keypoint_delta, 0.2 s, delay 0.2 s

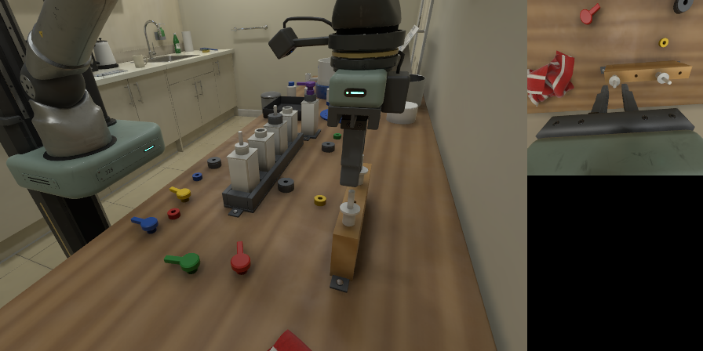R 98 166 298, 0 100 0, 37 0 93, 24. Base. Camera 330, -3 49 87, 100 7 0

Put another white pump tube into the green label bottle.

R503508498500499499500499499 B500500500
